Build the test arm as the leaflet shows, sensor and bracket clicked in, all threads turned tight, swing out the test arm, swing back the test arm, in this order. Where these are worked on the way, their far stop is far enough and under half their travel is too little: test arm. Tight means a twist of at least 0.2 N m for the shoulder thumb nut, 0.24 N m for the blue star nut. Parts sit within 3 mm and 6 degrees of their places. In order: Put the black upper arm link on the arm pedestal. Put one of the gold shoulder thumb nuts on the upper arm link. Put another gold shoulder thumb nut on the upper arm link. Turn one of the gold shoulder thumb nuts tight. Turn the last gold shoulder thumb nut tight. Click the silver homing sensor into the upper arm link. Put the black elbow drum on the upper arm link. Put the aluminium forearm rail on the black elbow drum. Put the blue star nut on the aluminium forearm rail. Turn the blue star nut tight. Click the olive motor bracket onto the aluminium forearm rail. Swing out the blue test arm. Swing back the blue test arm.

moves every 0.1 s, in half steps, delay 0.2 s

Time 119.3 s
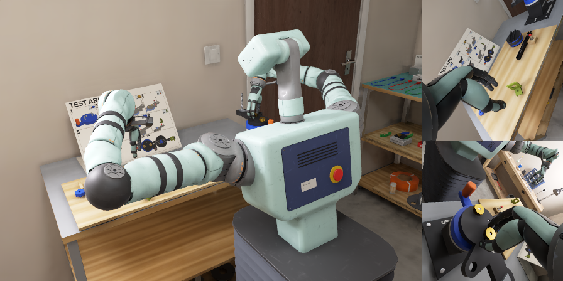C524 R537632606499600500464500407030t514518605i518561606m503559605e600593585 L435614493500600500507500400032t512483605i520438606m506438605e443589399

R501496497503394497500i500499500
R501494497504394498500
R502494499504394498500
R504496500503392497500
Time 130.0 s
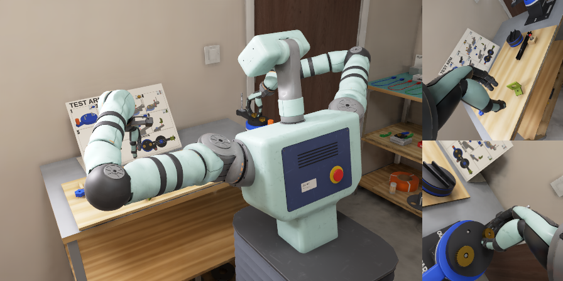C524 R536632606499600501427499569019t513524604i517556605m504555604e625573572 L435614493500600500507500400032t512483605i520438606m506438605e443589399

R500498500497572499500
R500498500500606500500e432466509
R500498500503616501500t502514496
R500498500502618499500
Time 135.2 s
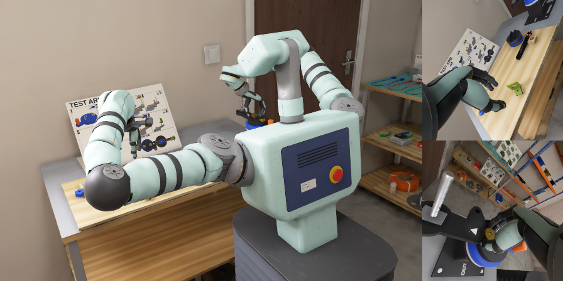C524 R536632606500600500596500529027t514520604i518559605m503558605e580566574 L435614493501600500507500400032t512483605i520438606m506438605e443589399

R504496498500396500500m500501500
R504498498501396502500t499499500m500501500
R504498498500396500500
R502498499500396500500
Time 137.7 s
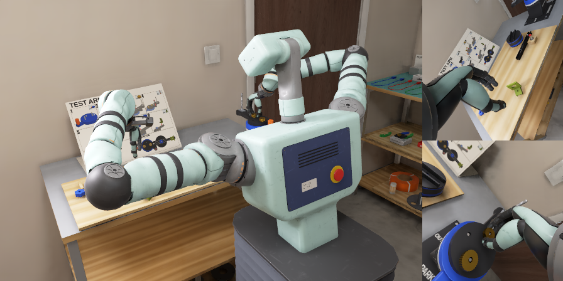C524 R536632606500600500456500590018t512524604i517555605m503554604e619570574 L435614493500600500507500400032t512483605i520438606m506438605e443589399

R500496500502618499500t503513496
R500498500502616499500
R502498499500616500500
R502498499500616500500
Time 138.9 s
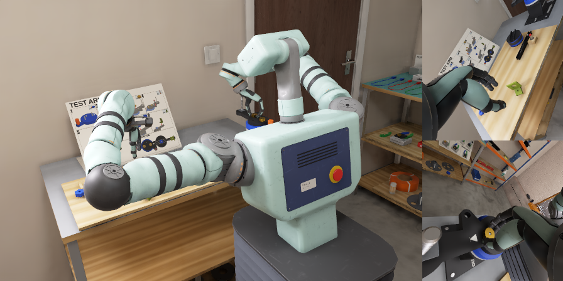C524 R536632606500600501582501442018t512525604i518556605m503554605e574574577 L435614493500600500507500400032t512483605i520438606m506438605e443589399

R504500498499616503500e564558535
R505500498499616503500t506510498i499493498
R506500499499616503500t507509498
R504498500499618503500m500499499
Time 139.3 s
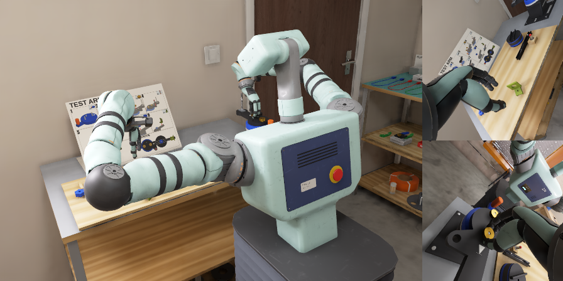C524 R536632606501600502497502400018t510524604i519555605m503553605e587585583 L435614493501600500507500400032t512483605i520438606m506438605e443589399

R504498498499618503500i499495499
R502498499500616504500t504509498i498495499
R500498500500616504500t504511497i498494498m500497499
R500498500500618504500t502511497i499494498m501495498
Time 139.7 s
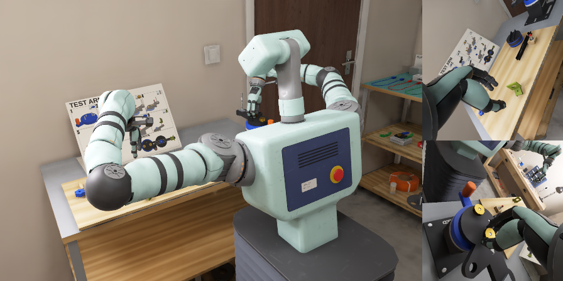C524 R537632606502600501429502430018t515524604i518554605m503555605e610594584 L435614493500600500507500400032t512483605i520438606m506438605e443589399

R498498501501618506500i499493498e578500473
R499498503501608506500t501511497i499492498
R500496500500566504500t501513496
R500496500502524504500t504513496
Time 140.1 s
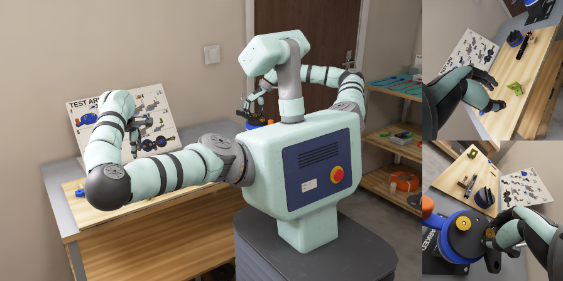C524 R536632606501600500400501509018t513524604i518555605m504554604e626593578 L435614493501600500507500400032t512483605i520438606m506438605e442589399

R500496500501504502500
R501496497
Rt503510497i500494498m500498499
R501498497500496500500t501503500i500498500m500499500
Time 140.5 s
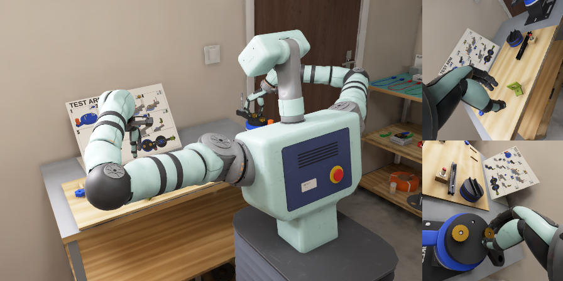C524 R536632606500600500402500519018t512524604i517555605m504554604e628593577 L435614493500600500507500400032t512483605i520438606m506438605e443589399

R501498497500488500500t500499500i500501500m500501500
R501498497500462500500t500499500i500501500
R502498499500434500500t500498500i500502500m500502500
R502498499500422500500t500498500i500502500m500503500
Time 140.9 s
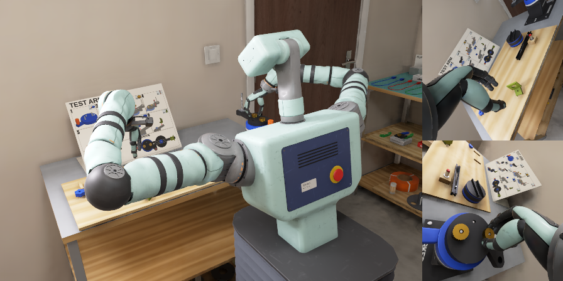C524 R536632606500600500400500498022t512522604i518557605m504555604e627594578 L435614493500600500507500400032t512483605i520438606m506438605e443589399

R502498499500420500500t500497500i500503500m500504500
R501498497502418499500t500497500m500502500
R501498497502424499500
R501498497500454500500t500498500
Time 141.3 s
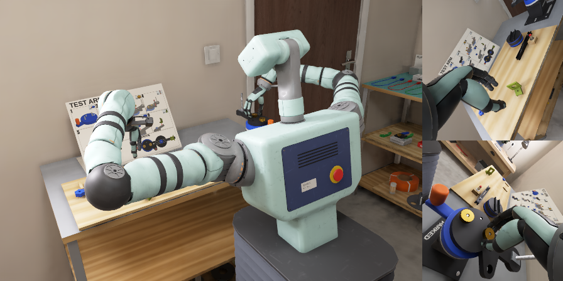C524 R536632606499600500419500441027t512519604i518559605m504558604e616596582 L435614493500600500507500400032t512483605i520438606m506438605e443589399

R502498499500484500500
hold
hold
Rt500502500i500497500m500499501
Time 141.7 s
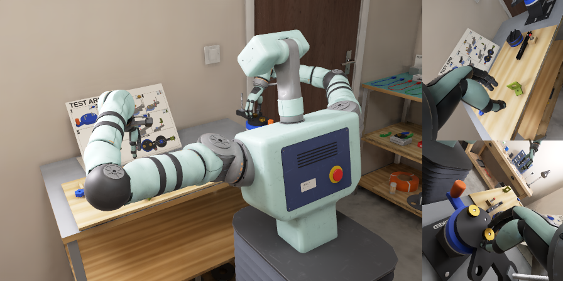C524 R536632606499600500428500431029t512518604i518560605m504558604e611595583 L435614493500600500507500400032t512483605i520438606m506438605e443589399

Rt500505500i500495500m500497501
hold
R501498497t500505500i500496500m500497500
Rt501507498i500495498m500498499
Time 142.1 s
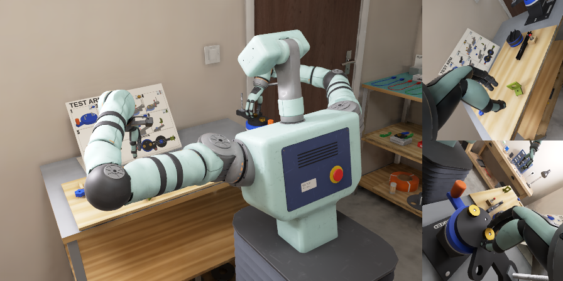C524 R536632606499600500428500431023t513521604i518556605m504556605e611595584 L435614493500600500507500400032t512483605i520438606m506438605e443589399

R502498499t502522492i499486495m500494497
R502498499500506500500t504534483i499478490m500490495
R501496497500534500500t504533484m500490496
R501496497500566500500t504533484i498477490m500489496
R501496497500582500500t505531485i497478491
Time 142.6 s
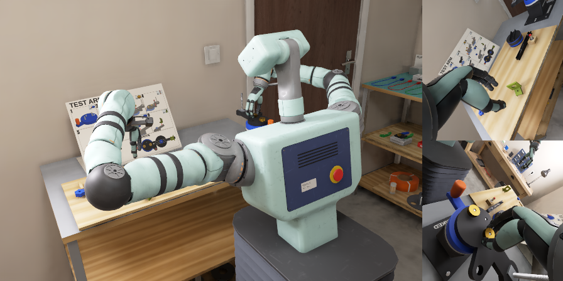C524 R537632606500600500421500439016t512525603i520554605m504553604e614596583 L435614493500600500507500400032t512483605i520438606m506438605e443589399

R499496498501584502500t507527488i496482493m500491497
R500496500501584502500t510521492i496487495m501493498
R501496502499578503500t511515496i498490497m501495499
R501494497499550503500t512511498i497493498m500498500
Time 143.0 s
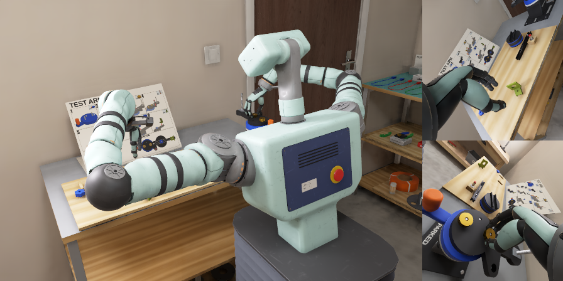C524 R536632606500600501401500489015t506526603i520552605m503553604e625594579 L435614493500600500507500400032t512483605i520438606m506438605e443589399

Rt512507499i498495499m499500500
R502496495t511505499i499496499m500501500
Rt509503500i499497499m500502500
Rt506502500i499497499
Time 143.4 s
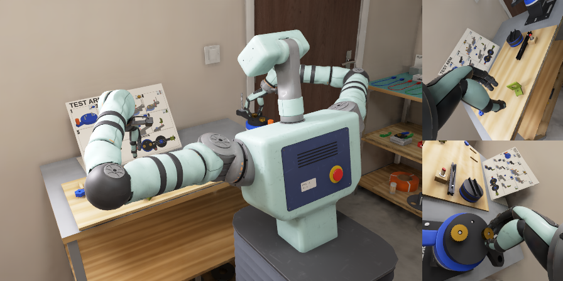C524 R536632607499600500402499519016t507525604i518554605m503552605e628593577 L435614493500600500507500400032t512483605i520438606m506438605e443589399

R499496494501496497500t500502500i500499500m500499500
R501498497499488498500t495501499i501500500m500499500
R502498499500460500500t496500499i501501500m499500500
R502498499500434500500i500501500m500501500
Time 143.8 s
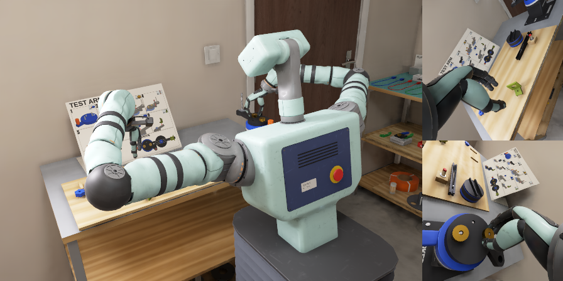C524 R536632606500600500401500515020t510522604i518556606m503554605e628593578 L435614493500600500507500400032t512483605i520438606m506438605e443589399

R502498499499422498500t499499500i500502500m500502500
R502498499502420499500t501495500i500505500m500506500
R501498497502418499500t503496501i500504500m500506500
R501498497500424500500t504497501
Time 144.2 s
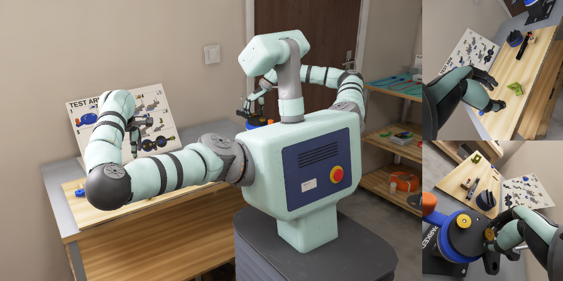C524 R536632606500600500405500468023t507522604i518558606m503556605e620596581 L435614493500600500507500400032t512483605i520438606m506438605e443589399

R499496498500454500500
Rt502500500m501500500
R504498498502498499500t502500500
hold
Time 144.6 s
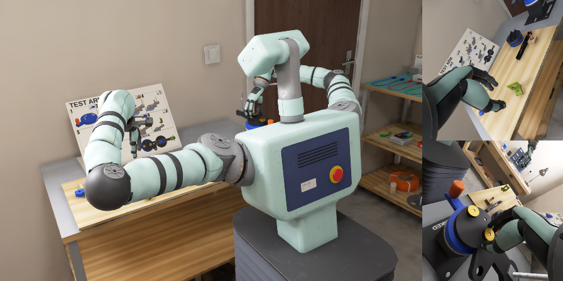C524 R536632606499600500428500431031t511518605i518561606m503561605e611595584 L435614493501600500507500400032t512483605i520438606m506438605e443589399

Rt501504500i500496500m500498500
Rt500505500i500493500m500495500
Rt500505500
Rt500502500m500495500
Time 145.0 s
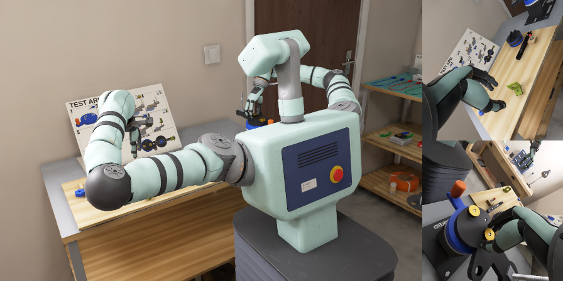C524 R536632606499600501428500431025t513521605i518558606m504559605e611595584 L435614493500600500507500400032t512483605i520438606m506438605e443589399

Rt501508498i500494498m500499499
Rt502523491i499484494m500495497
R502496499500504500500t504535484i499477490m500491496
R502496499500530500500t503528488i499481492m500493497
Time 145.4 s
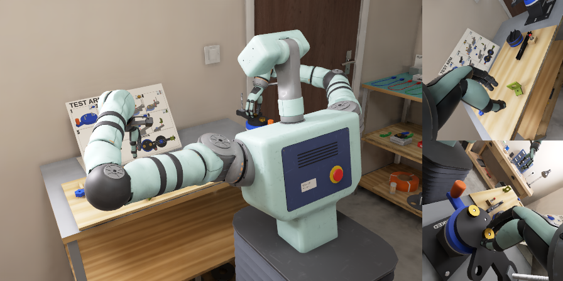C524 R536632606499600501428500431020t513523604i518554605m504555605e611595584 L435614493500600500507500400032t512483605i520438606m506438605e443589399

R502496499500558500500t502526489m500494498
R500496500500572500500t504528488i502480492m501493498
R500496500501574502500t506527488i498481492
R502496499501574502500t507523491i496485494m500494498
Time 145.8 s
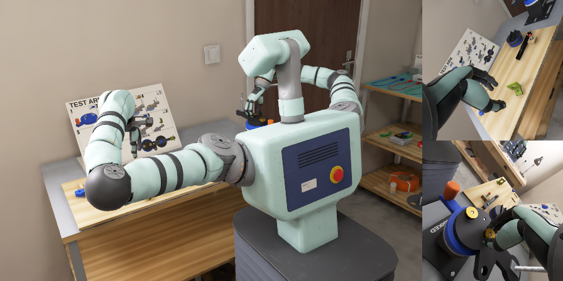C524 R537632606500600501411501454016t510525604i520553605m503554604e619596581 L435614493500600500507500400032t512483605i520438606m506438605e443589399

R500496500499568503500t509519493i496488495m500495498
R501496502499542503500t511515495i497489496m500496498
R502496504501516502500t512513496i498491497
Rt511511497i498492498m500498499
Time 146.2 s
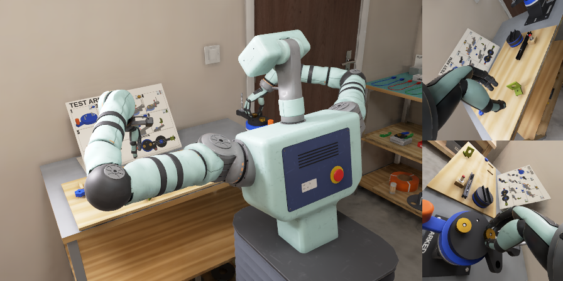C524 R536632606500600501400500503016t506525603i519553605m504555604e627594578 L435614493500600500507500400032t512483605i520438606m506438605e443589399

Rt510514496i499489497
Rt509517494i499486495m500498499
Rt509520493i499484494m500497499
Rt505510498i499492498m500498500
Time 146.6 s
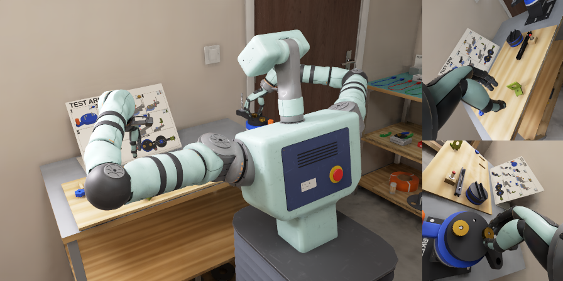C524 R536632606499600501400499506017t510525603i518555606m504554604e627594578 L435614493500600500507500400032t512483605i520438606m506438605e443589399

Rt500499500i499500500m500501500
Rt500499500i499501500
Rt501498500i500502500m500502500
R501498497t501498500i500502500m500502500
Rt501497500i500503500m500503500
Rt502493501i500506500m500507501
Rt502494501m500506501
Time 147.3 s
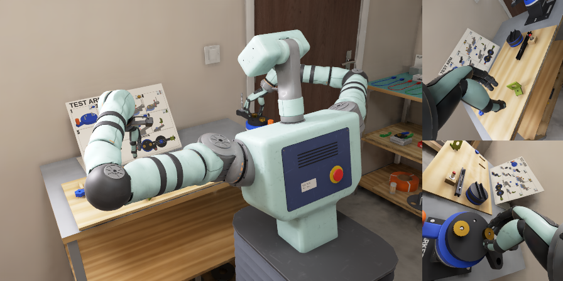C524 R536632606499600501400499507024t509521604i518558606m503556604e627594578 L435614493500600500507500400032t512483605i520438606m506438605e443589399

Rt502496501
Rt502499500i499501500
hold
hold
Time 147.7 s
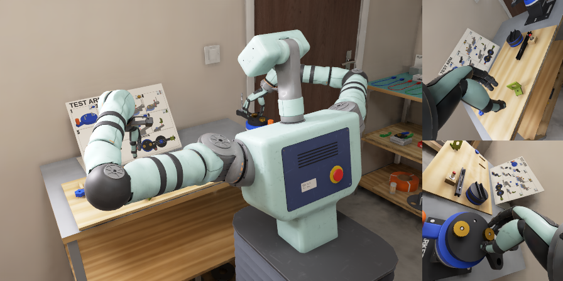C524 R536632606499600501400499507034t512516604i518563606m503562605e627594578 L435614493500600500507500400032t512483605i520438606m506438605e443589399

R502494499
R502488499
R503474497
R503458497499500498500
R502452499
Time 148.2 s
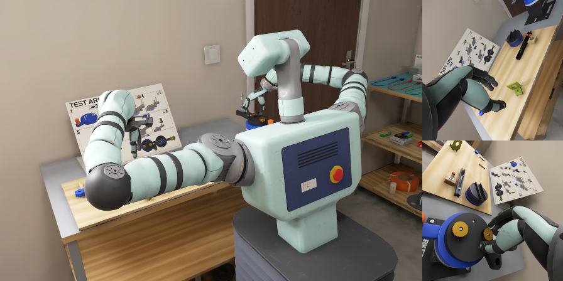C524 R536630606499600501400499507034t513516604i517563606m503562605e627593578 L435614493500600500507500400032t512483605i520438606m506438605e443589399

R501460497
R501474497
R502488499
hold
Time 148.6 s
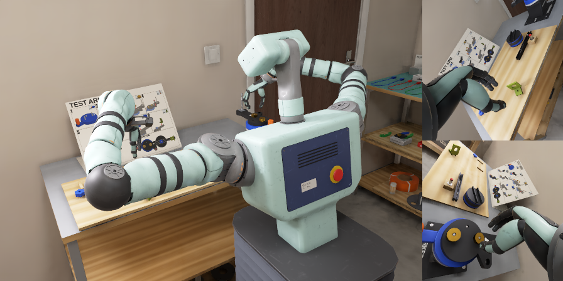C524 R537622606500600500400500507034t513516604i517563606m503562605e626590578 L435614493500600500507500400032t512483605i520438606m506438605e443589399

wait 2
Rt500497501i501504501m500502501
Rt500489501i501512501m500509501
Rt500480500i502520500m501518501
Rt500478498i502520498m502523500
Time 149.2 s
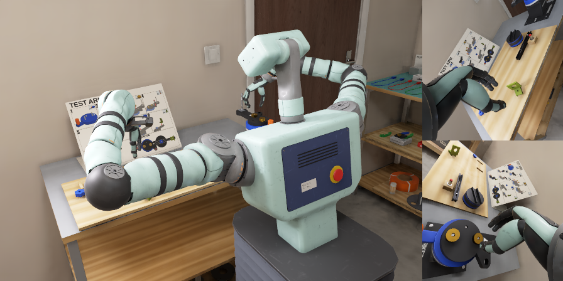C524 R536622606500600500400500507038t512514605i518565606m503564605e626590578 L435614493500600500507500400032t512483605i520438606m506438605e443589399

Rt500484498i501514497m502518499
hold
hold
hold
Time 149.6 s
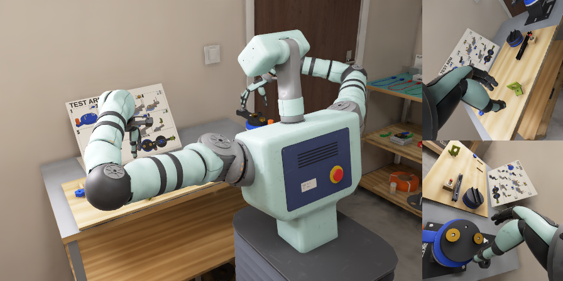C524 R536622606500600500400500507081t512491604i520588605m505587606e626590578 L435614493500600500507500400032t512483605i520438606m506438605e443589399

R495502489501492502500i500498501m500499500
R485506481500480500500t500506501i500490501m500493500
R468514464500462500500t500511501i500485501m500488500
R454524446500446500500t500513501i500488500m500488500e452512520
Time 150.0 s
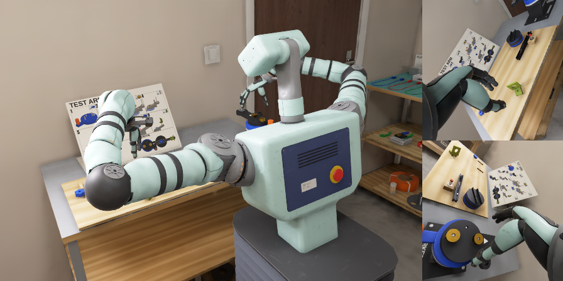C524 R535622605500600501400500502081t512490603i520588605m505588605e624591579 L435614493500600500507500400032t512483605i520438606m506438605e443589399

R443530434500430500500t500512500i500490500m500488500
R435534424500420500500t500511500i500488500m500488500
R430538420500418500500t500511500i500488500m500488500
R430536420500416500500t500511500i500493500m500489500
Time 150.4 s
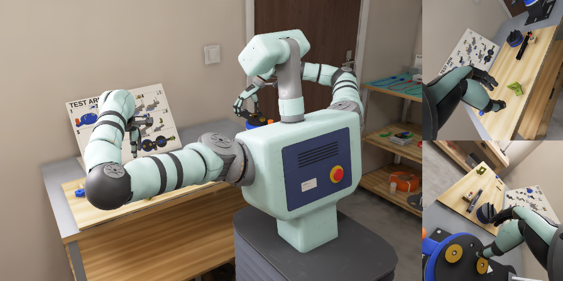C524 R524628593500600501409500458055t512505605i520571605m505573605e610595584 L435614493500600500507500400032t512483605i520438606m506438605e443589399

R430534420500416500500t500509500i500495500m500495500
R430536420500416500500t500503500m500496500
R433536421501418502500t500499500i500499500m500499500
R436536423501422502500t501508498i500495499m500494499
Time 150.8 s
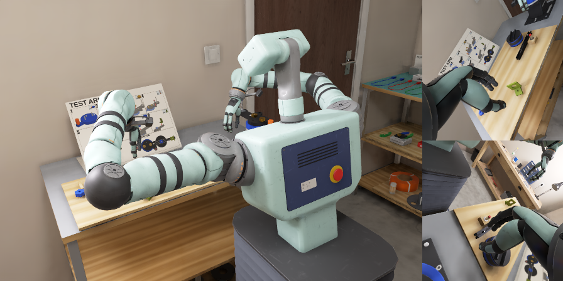C524 R508637575500600500453500412032t512517605i520561606m505562605e584598585 L435614493500600500507500400032t512483605i520438606m506438605e443589399

R447534436501434502500t500502500i500499500m500499500
R460532450501450502500t501507499i500497499m500497499
R477524469501468502500t500498500i500502500m500502500
R492514486501484502500t500498500
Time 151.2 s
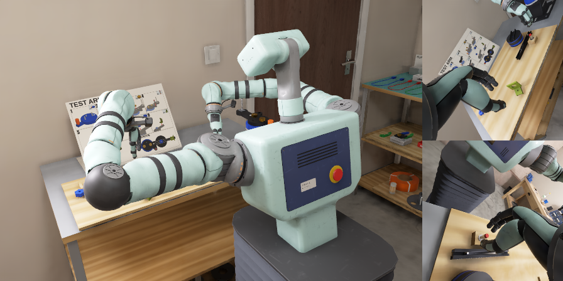C524 R493647559500600500509500400025t513521604i520558605m505558605e561599577 L435614493501600500507500400032t512483605i520438606m506438605e443589399

R500506496
hold
hold
hold
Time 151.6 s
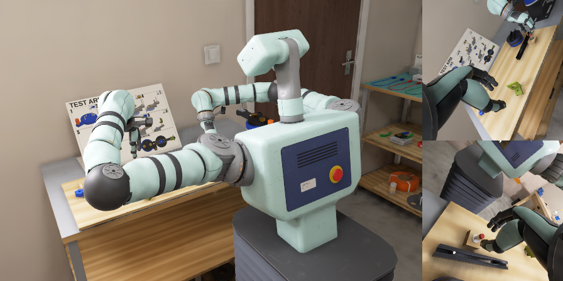C524 R492649557499600500517500401028t513519604i520559605m505560605e557600575 L435614493500600500507500400032t512483605i520438606m506438605e443589399

R502502499502500499500
R502508499
R504520498
R504530498
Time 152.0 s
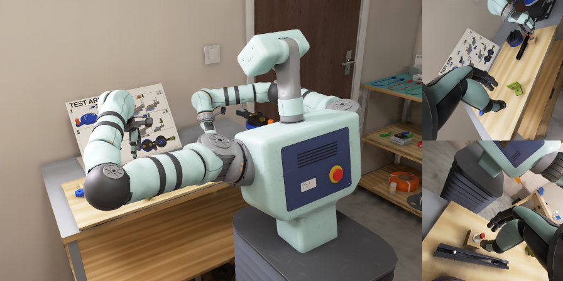C524 R492650557500600501517501401028t513519604i520559605m505560605e557600575 L435614493501600500507500400032t512483605i520438606m506438605e443589399

R504530498
R504528498
R504518498500500500500
R504510498
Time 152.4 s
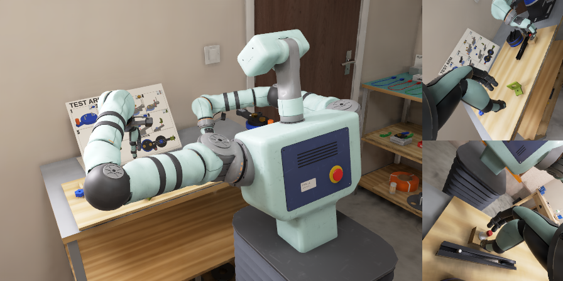C524 R492658557500600501517501401028t513519604i520559605m505560605e557604575 L435614493501600500507500400032t512483605i520438606m506438605e443589399

hold
hold
hold
hold
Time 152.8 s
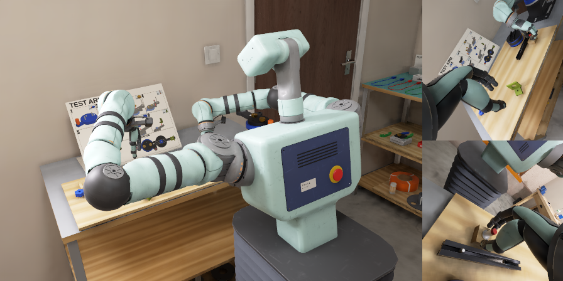C524 R492659557500600501517501401028t513519604i520559605m505560605e557605575 L435614493501600500507500400032t512483605i520438606m506438605e443589399

Rt500502500i500498500m500498500
R502498499498500501500t500504500i500496500m500496500
Rt500504500m500496500
Rt500504500i500496500m500496500
Rt500503500i500496500m500496500
R504496498t500503500i500496500m500496500
Rt500503500i500496500m500496500
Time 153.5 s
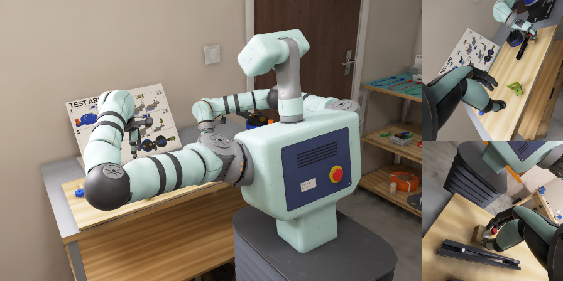C524 R492659557500600500517500401019t513524604i520555605m505555605e556605575 L435614493501600500507500400032t512483605i520438606m506438605e443589399

Rt500503500i500496500m500496500
Rt500503500i500496500m500496500
R502496499t500503500i500496500m500496500
R502486499t500504500
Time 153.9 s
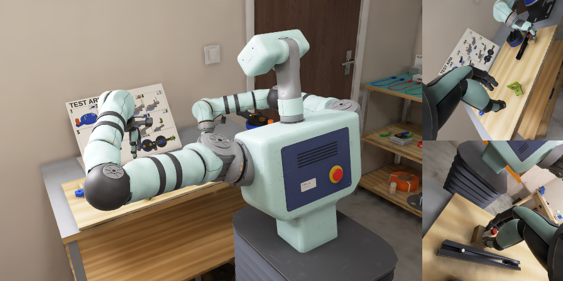C524 R492659557500600500517500401010t513528604i520549605m505549605e557605575 L435614493501600500507500400032t512483605i520438606m506438605e443589399

R504474498t499500500i500499500m500501500
R504464498t500505498i500498499m500498499
R504460498t501510497i499495498m500496498
R504474498t502513495i499494497m500494497
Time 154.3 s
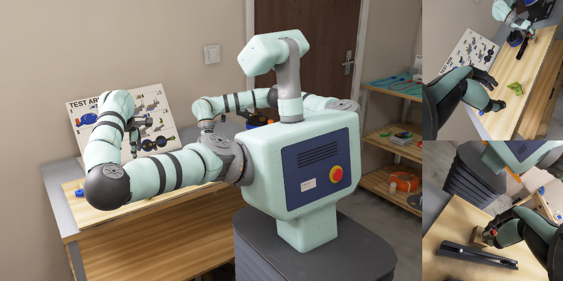C524 R492655557500600500517500401007t513528604i520548606m505548605e557603575 L435614493501600500507500400032t512483605i520438606m506438605e443589399

R502490499t502511496
R502496499t502511496i499493497m499494497
Rt501509497i498494498m499495498
R504496498t501507498i498495499m499496499
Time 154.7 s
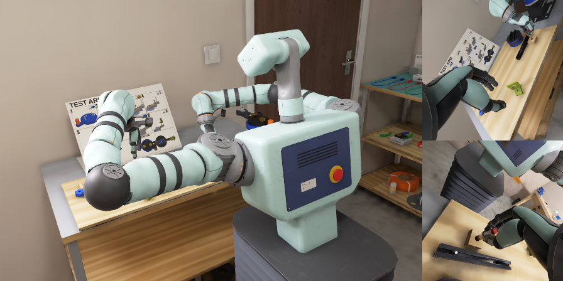C524 R492652557500600500517500401005t513531604i520548605m506547605e557601575 L435614493501600500507500400032t512483605i520438606m506438605e443589399

R504490498m500497499
R504484500500502500500
R511472510500504500500
R522460523500508500500
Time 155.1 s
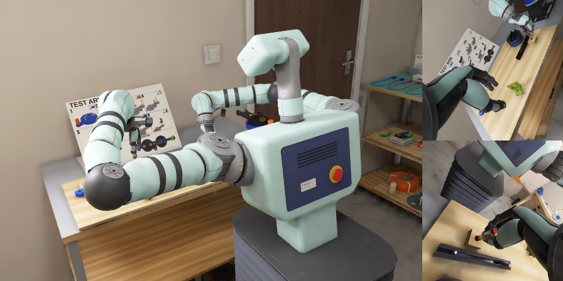C524 R492650557500600500516500401005t513530604i520548605m505546605e557600575 L435614493501600500507500400032t512483605i520438606m506438605e443589399

R539450542500514500500
R554446561500520500500
R565444576500526500500
R573444583499528498500t501510497i499493497m500496498
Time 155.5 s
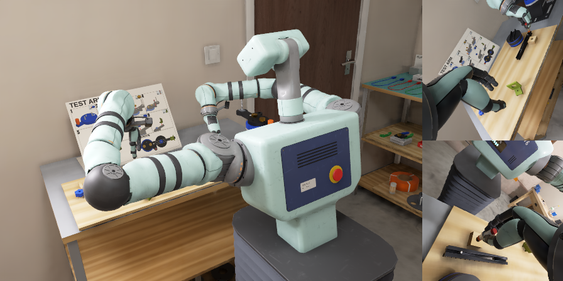C524 R499640566500600500506500400005t513530604i520548605m505546605e567595580 L435614493501600500507500400032t512483605i520438606m506438605e443589399

R575444587499528498500t501511496
R572444586500530500500t501512496i499493497m500495498
R574446585500530500500
R575446587499528498500
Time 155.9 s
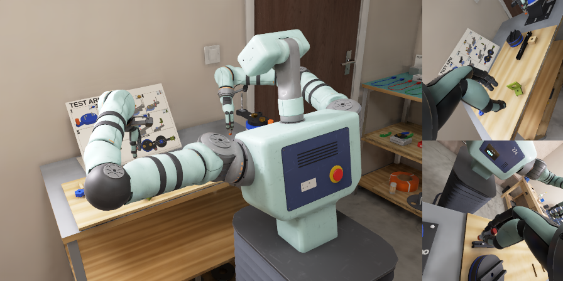C524 R513630583500600500486500401004t513530604i520547605m505546605e584588583 L435614493501600500507500400032t512483605i520438606m506438605e443589399

R575444587501528497500
R574446585502530499500
R570452582502528499500
R565462576501526497500
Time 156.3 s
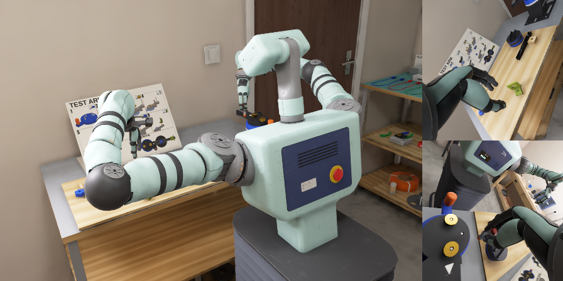C524 R531617605500600500462499408004t513530604i520547605m506546605e593583583 L435614493501600500507500400032t512483605i520438606m506438605e443589399

R551488558501520497500
R533516540502514499500
R518536520
R509546505t502507498i499495499m499497499
